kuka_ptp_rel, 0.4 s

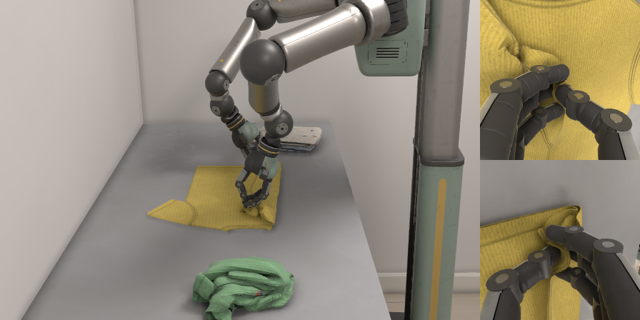R joints 82 13 -128 74 -68 32 -35, 394 -147 33, -57 -4 -82, -82 -5 58, 0, tips 0 -8 145, 23 -4 144, 0 10 150, -23 -1 144. L joints 78 42 -123 122 -51 -51 -16, 414 193 43, 38 2 -93, 92 6 38, 0, tips 0 4 144, 23 -1 144, 0 -12 148, -23 -2 144. Torso joints 836. Base. Camera 200 1886 763, 13 -93 -33, -99 -13 -3

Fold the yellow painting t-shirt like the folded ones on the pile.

R: PTP_REL {A1 0.42, A2 0.85, A3 0.43, A4 1.65, A5 -0.41, A6 0.13, A7 0.36}
R: GRIP(0.3)
L: PTP_REL {A1 1.01, A2 0.18, A3 0.38, A4 3.08, A5 -3.44, A6 -1.44, A7 3.82}
